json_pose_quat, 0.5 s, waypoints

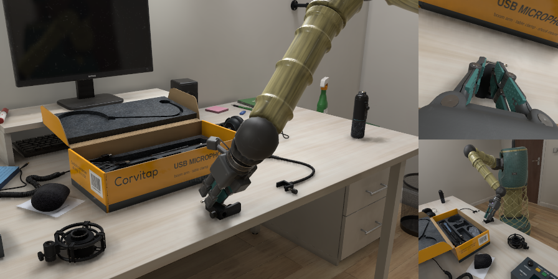R 860 -262 48, 42 -48 -77, -75 -66 0, 21. Camera 768 669 496, 10 -94 -32, -99 -11 0
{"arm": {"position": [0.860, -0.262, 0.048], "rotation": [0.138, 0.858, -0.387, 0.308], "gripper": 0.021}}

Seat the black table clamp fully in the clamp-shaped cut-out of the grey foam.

{"arm": {"position": [0.860, -0.262, 0.092], "gripper": 0.000}}
